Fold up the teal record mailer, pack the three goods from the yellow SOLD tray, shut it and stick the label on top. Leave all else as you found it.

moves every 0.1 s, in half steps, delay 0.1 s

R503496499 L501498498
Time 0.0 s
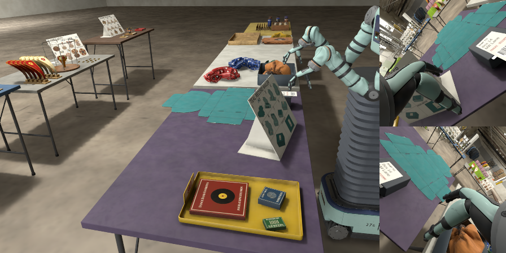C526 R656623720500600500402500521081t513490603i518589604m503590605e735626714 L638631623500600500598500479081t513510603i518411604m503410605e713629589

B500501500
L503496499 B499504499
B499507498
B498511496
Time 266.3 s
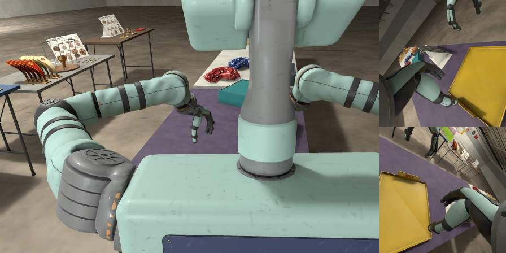C526 R566604447501600501447500585057t513505605i518574606m504575605e639572386 L511605449500600499439500421057t513496605i518426605m504426605e430564398

B497438525
B497440524
B497443523
B497446522
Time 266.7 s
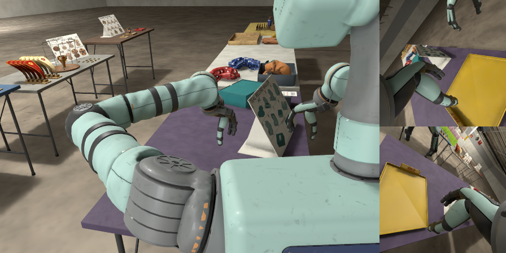C526 R583604446501600501441500581057t513505605i518574606m504575605e660572391 L528605445500600499445500417057t513496605i518426605m504426605e451564388

B497449520
B498451519
B498455518
B498459516
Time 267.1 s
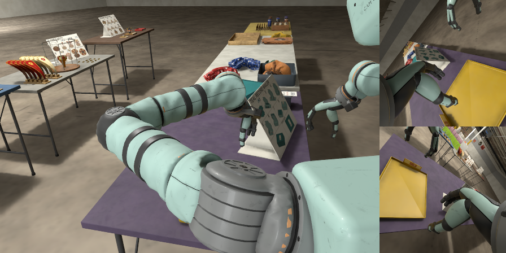C526 R596604447501600501437500577057t513505605i518574606m504575605e673572395 L541604443500600499449500414057t513496605i518426605m504426605e465564382

B498462515
B498465514
B498469512
B498473511
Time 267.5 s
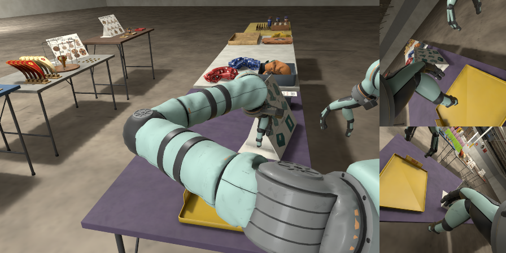C526 R606604448501600501433500574057t513505605i518574606m504575605e687572400 L551605442500600499453500412057t513496605i518426605m504426605e479564377

B498477509
B499481507
B499485506
B499490505
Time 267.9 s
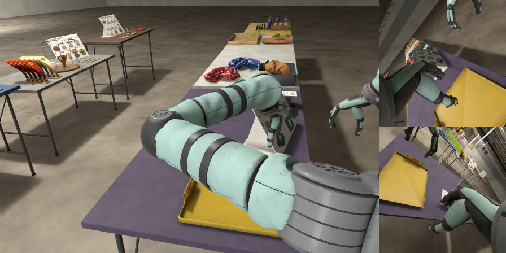C526 R613604449501600501431500573057t513505605i518574606m504575605e696572404 L558605441500600499456500410057t513496605i518426605m504426605e489564374

B500494503
hold
B501498501
B502495502
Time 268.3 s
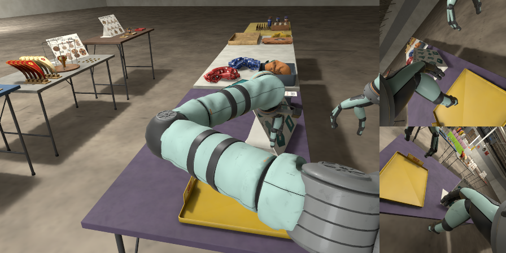C526 R613604449501600501431500572057t513505605i518574606m504575605e697572404 L559605441500600499456500410057t513496605i518426605m504426605e490564374

B504491504
B506488505
B508484507
B509480509
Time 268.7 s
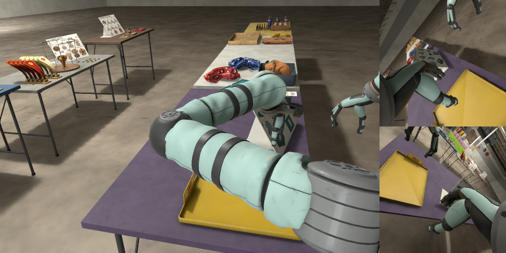C526 R616604453501600501430500571057t513505605i518574606m504575605e700572409 L561605443500600500458500409057t513496605i518426605m504426605e494564375

B511477511
B513474512
B514471514
B516467515
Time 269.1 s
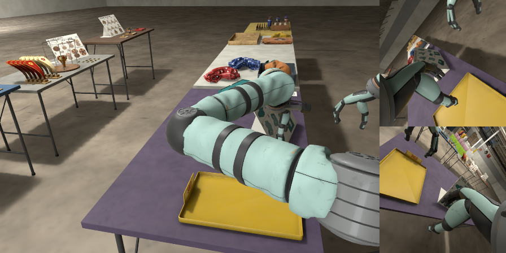C526 R621604460501600501427500568057t513505605i518574606m504575605e707572420 L567605449500600500461500408057t513496605i518426605m504426605e503564378

B518464517
B519461518
B520458519
B522455521
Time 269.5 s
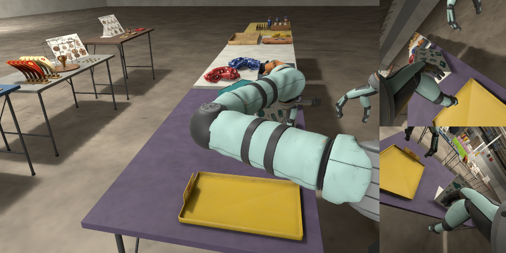C526 R629604472501600501423500564057t513505605i518574606m504575605e717572436 L575605457500600499466500406057t513496605i518426605m504426605e515564383

B524452522
B524450523
B526448524
B527446525
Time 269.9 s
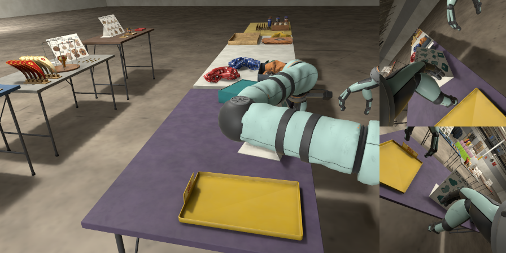C526 R638604487501600501419500559057t513505605i518574606m504575605e728572458 L586605469500600500473500404057t513496605i518426605m504426605e530564391

B528444527
B529442527
B530440528
B531439529
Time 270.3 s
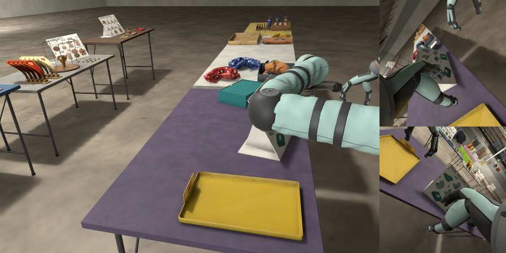C526 R646604506501600501414500552057t513505605i518574606m504575605e739572485 L596605483500600500481500402057t513496605i518426605m504426605e548564401

B531437529
B532436529
B533435530
B533434531
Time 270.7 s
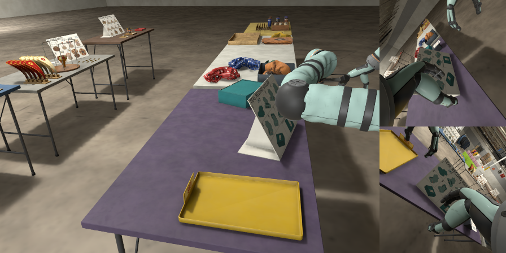C526 R654604525500600501411500545057t513505605i518574606m504575605e746572507 L605605498500600500489500401057t513496605i518426605m504426605e561564411

B533434531
B534434531
B534433531
B534433532
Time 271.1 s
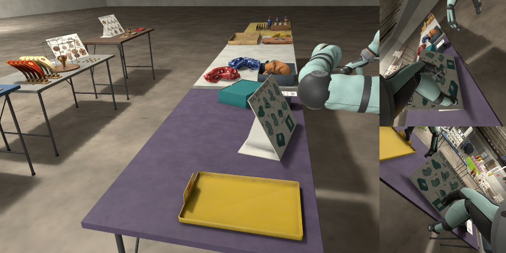C526 R660604551500600501406500535057t513505605i518574606m504575605e755572547 L615605519501600500500500400057t513496605i518426605m504426605e583564430

B533434531
B533434531
B533434531
B533435530
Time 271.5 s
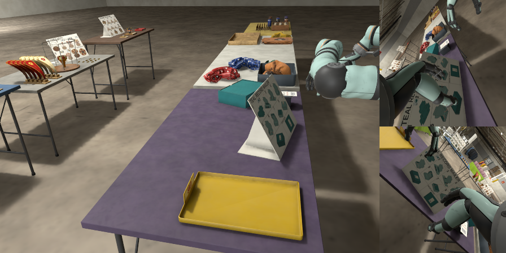C526 R664604574500600501403500526057t513505605i518574606m504575605e759572580 L622605539500600500509500400057t513496605i518426605m504426605e599564446

B532436530
B531437529
B531438529
B530440528
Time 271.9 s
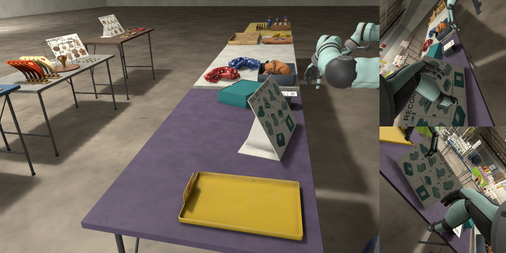C526 R666604595500600501402500518057t513505605i518574606m504575605e760572603 L627605556501600500517500401057t513496605i518426605m504426605e609564459

B529442527
B529443526
B527446525
B526448525
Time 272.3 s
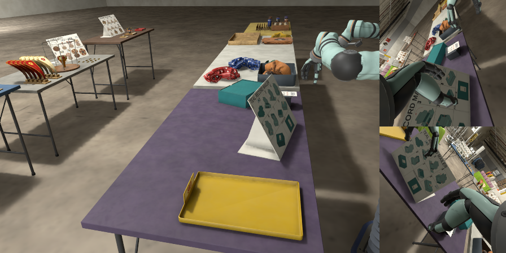C526 R666604615500600501400500510057t513505605i518574606m504575605e759572633 L630605573501600500525500403057t513496605i518426605m504426605e620564476

B525450524
B523452522
B522455521
B521458519
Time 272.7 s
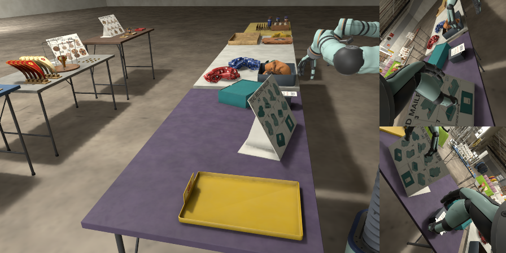C526 R664604635500600501400500502057t513505605i518574606m504575605e754572663 L632605590501600500533500406057t513496605i518426605m504426605e631564494

B519461518
B518464517
B516467515
B514470514
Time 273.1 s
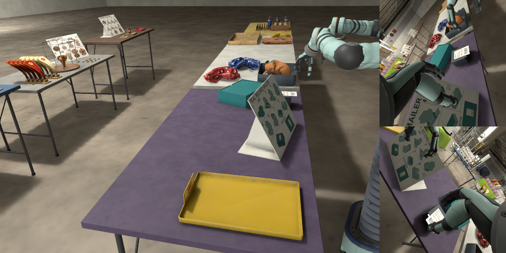C526 R662604648500600501400500496057t513505605i518574606m504575605e751572680 L632605602501600500538499407057t513496605i518426605m504426605e636564506

B513473513
B511477511
B509480509
B508484507
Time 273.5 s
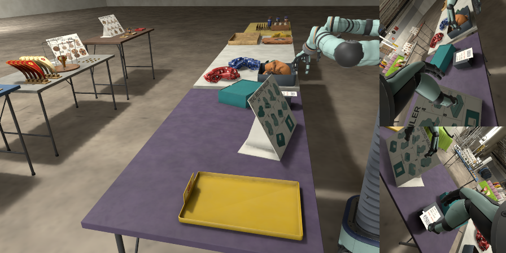C526 R660604656500600501400500493057t513505605i518574606m504575605e748572692 L632605609501600500541499409057t513496605i518426605m504426605e639564513

B506488506
B504491504
B503494502
hold
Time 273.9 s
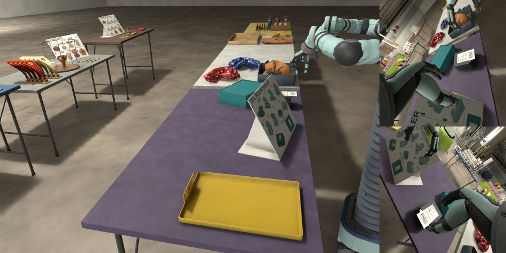C526 R659604660500600501400500492057t513505605i518574606m504575605e747572696 L632605612501600500542500409057t513496605i518426605m504426605e640564517

hold
hold
B500499501
B503495504
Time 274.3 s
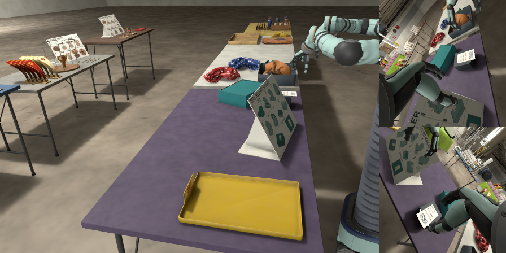C526 R659604659500600501400500492057t513505605i518574606m504575605e747572696 L631605612501600500542500409057t513496605i518426605m504426605e640564517

B507487510
B512479517
B517471523
B521463529
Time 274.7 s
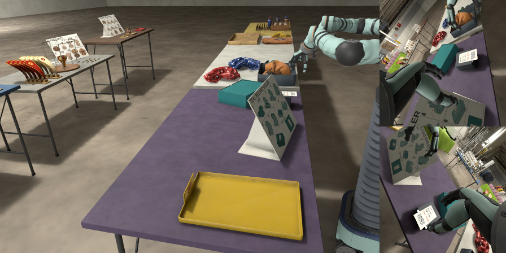C526 R656604663500600502401500488057t513505605i518574606m504575605e743572702 L630605614501600500546500411057t513496605i518426605m504426605e642564520

B524456535
B528451539
B531447542
B533444545
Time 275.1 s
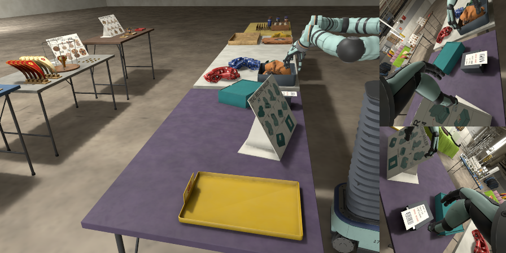C526 R645604676499600501403500475057t513505605i518574606m504575605e725572727 L625604625500600500557500418057t513496605i518426605m504426605e649564533

B534443546
B534442546
B533442546
B532445545
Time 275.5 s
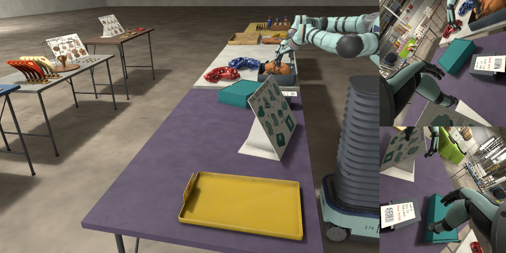C526 R629604689499600501408500462057t513505605i518574606m504575605e702572750 L618605635501600500568500426057t513496605i518426605m504426605e655564547

B530449541
B527453537
B524459533
B520465528
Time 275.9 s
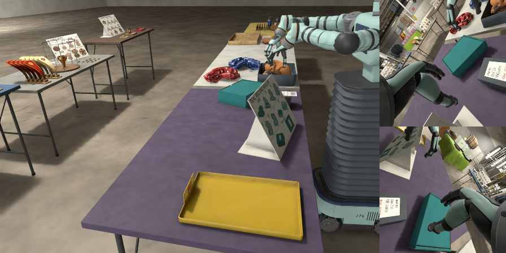C526 R616604698499600501413500451057t513505605i518574606m504575605e681572767 L611605643501600500576499435057t513496605i518426605m504426605e658564559

B515472522
B511481515
B506490508
hold
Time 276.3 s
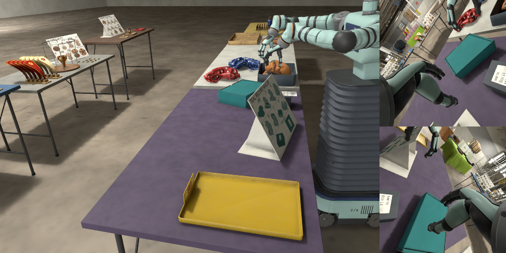C526 R610604701499600501415500447057t513505605i518574606m504575605e671571773 L607605646501600500579499439057t513496605i518426605m504426605e659564564

hold
hold
hold
hold
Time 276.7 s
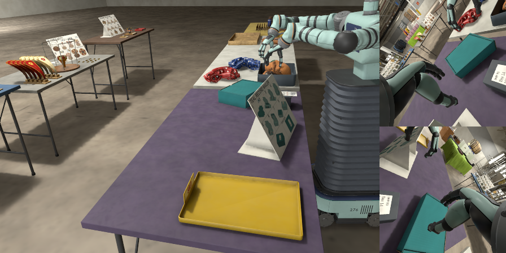C526 R610604700499600501415500447057t513505605i518574606m504575605e671571773 L608604645500600500579500439057t513496605i518426605m504426605e659564564

hold
hold
hold
hold
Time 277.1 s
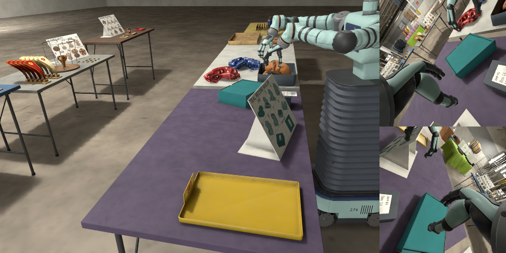C526 R610604700499600501415500447057t513505605i518574606m504575605e671572773 L607605645501600500579500439057t513496605i518426605m504426605e659564565

L530522520503496508500t500497499i500506500m500505500
L559548544508490517500t500492499i500512500m500511500
L575560553511488520500t500490499i500508500m500511500
L580564556510488522500t500495500i500505500m500505500
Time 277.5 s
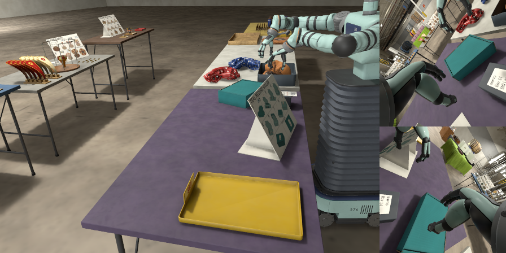C526 R610604700499600501415500447057t513505605i518574606m504575605e671572773 L615612651492600503582508443044t513491604i518434605m504433605e659568565

L581566554512488523500t500496500i500503500m500503500
L577564548513486525500t500497500
L574560535515486526500t500499500i500499500m499500500
L571558523514484528500t500491499i500506499m500503499
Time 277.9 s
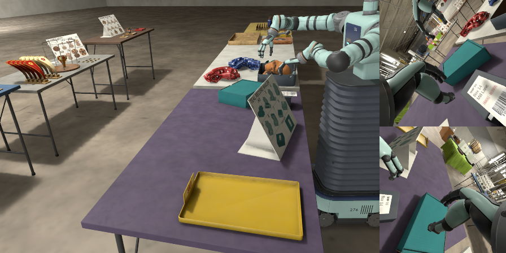C526 R610604700499600501415500447057t513505605i518574606m504575605e671572773 L632627662474596510584528452035t513485604i518438605m504438605e658586571

L567554512514484528500t500499500i500501500m500501500
L567552508516484529500t500492499i500505500m500503500
L565552503515484531500t500502501i500498501m500499501
L562550499513484530500e561578521
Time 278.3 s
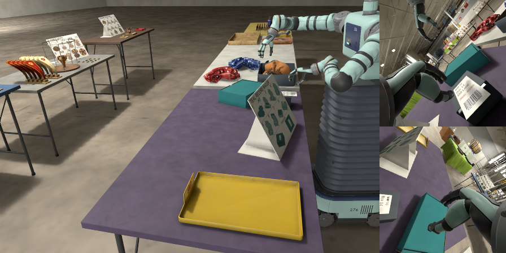C526 R610604700499600501415500447057t513505605i518574606m504575605e671572773 L645638666453587517580550467027t513480604i518441605m504440605e668611577

L555546500512484527500e554562522
L546538501510488522500e546548519
L530522500505494513500
hold
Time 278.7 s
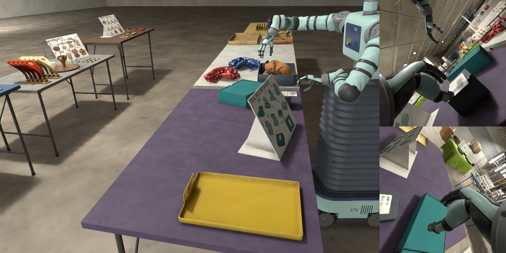C526 R610604700499600501415500447057t513505605i518574606m504575605e671572773 L656647666436574518572567480032t513483605i518439606m504438606e681627581

L503500499
hold
hold
hold
L493512501501500507500
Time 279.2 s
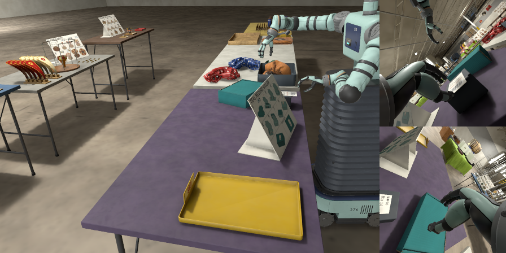C526 R610604700499600501415500447057t513505605i518574606m504575605e671572773 L656647666436574518572567480032t513483605i518439606m504438606e682627581

L483524503504498515500
L479526504504498515500
L478524505502500510500
L478516505502500505500
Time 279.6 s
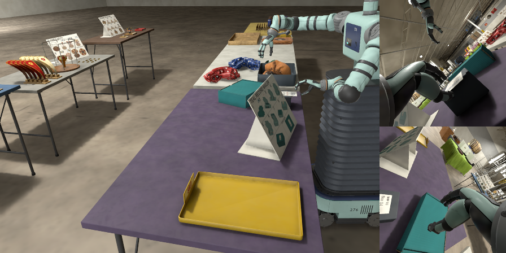C526 R610604700499600501415500447057t513505605i518574606m504575605e671572773 L652653667429568519566573483032t513483605i518439606m504438606e681627583

L480508504e483490508
L482504505
L483502503
L491498500
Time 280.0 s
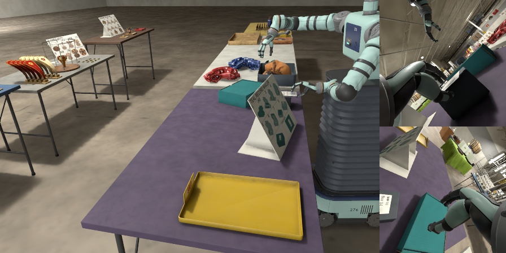C526 R610604700499600501415500447057t513505605i518574606m504575605e671572773 L647655668428567519564575483032t513483605i518439606m504438606e678626585

hold
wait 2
Rt500503500i500496500m500495500 Lt500494500i500506500m500506500
hold
Rt500503500i500496500m500495500 Lt500494500i500506500m500506500
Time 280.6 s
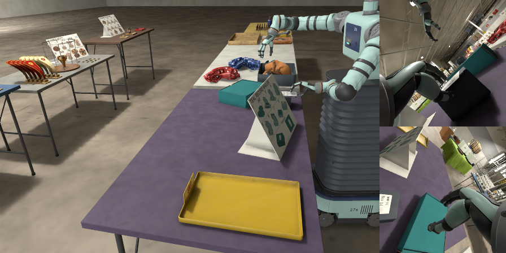C526 R610604700499600501415500447056t513505605i518573606m504574605e671572773 L646655668428567519565574483029t513482605i518440606m504440606e678626585

Rt500503500i500496500m500495500 Lt500495500i500506500m500506500
Rt500503500i500496500 Lt500495500i500506500m500506500
Rt500503500 Lt500495500i500507500m500506500
Rt500504500i500498500 Lt500495500i500507500m500506500
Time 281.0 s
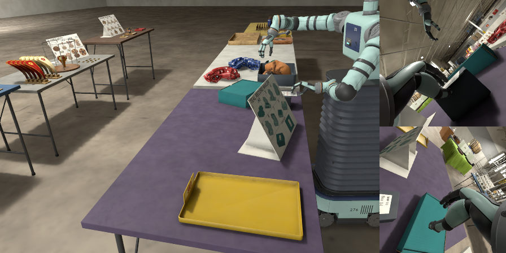C526 R610604700499600501415500447045t513509605i518567606m504567605e671572773 L646655668428567519565574483012t513474605i518449606m504449606e678626585

Rt500509499i500494499m500496499 Lt500495500i500507500m500506500
Rt500501500i500499500m499500500 Lt500494499i500506499m500506499
Rt500499500i500501500 Lt500498499i500504498m500502499
Rm500502500 Lt501484493i498513494m500506496
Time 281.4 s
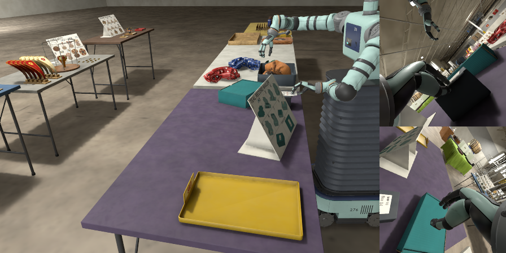C526 R610604700499600501415500447037t513515604i518564605m504565605e671572773 L646655668428567519564575483004t513470605i518454607m504453606e678626585

Lt504470484i497522488m500511493
Lt505464477i497528483m501515491
L503502499t505468480m502516491
R503498499 L501500498
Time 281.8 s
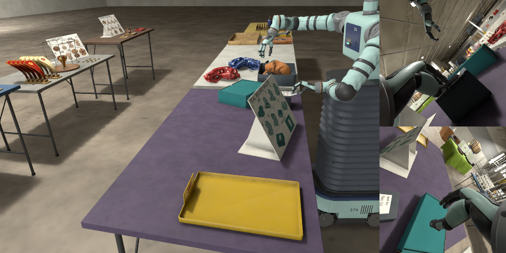C526 R610604700499600501415500447041t513512605i518566605m504566605e671572773 L646654668427566519564575483000t513464603i518456605m502454605e678626585

R500500500 L496496500
R498502504 L490488502
R497506507500502500500 L483478503
R494510513 L478472505
